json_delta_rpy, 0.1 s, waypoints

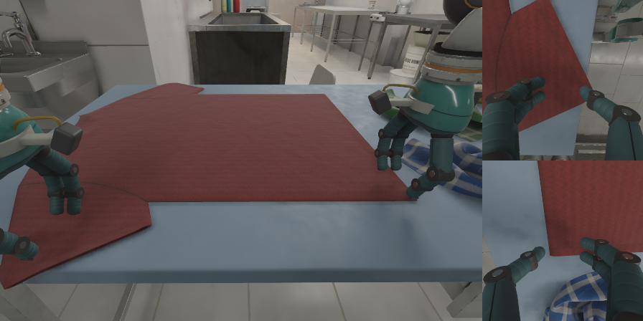R 487 -250 835, 0 0 -100, 100 0 0, 50, tips 0 -34 145, 12 33 147, -12 33 147. L 391 237 834, -1 0 -100, -100 0 1, 49, tips 0 33 145, 12 -33 147, -12 -33 147. Base. Head 0 34. Camera 196 0 1061, 83 0 -57, 0 -100 0

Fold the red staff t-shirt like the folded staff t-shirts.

{"right": {"position": {"x": 0.0, "y": -0.8, "z": -16.9}, "thumb": {"thumb_x": 0.0, "thumb_y": -0.6, "thumb_z": 0.2}, "index": {"index_x": 0.0, "index_y": 0.5, "index_z": 0.1}, "middle": {"middle_x": 0.0, "middle_y": 0.5, "middle_z": 0.1}}, "left": {"position": {"x": 1.8, "y": -0.1, "z": -16.5}, "rotation": {"roll": 0.0, "pitch": -0.1, "yaw": 0.2}, "thumb": {"thumb_x": 0.0, "thumb_y": 0.5, "thumb_z": 0.2}, "index": {"index_x": 0.0, "index_y": -0.5, "index_z": 0.1}, "middle": {"middle_x": 0.0, "middle_y": -0.5, "middle_z": 0.1}}, "base": {"forward": 0.1, "left": -0.3, "turn_left": 0.0}, "head": {"pan": 0.5, "tilt": -0.1}}
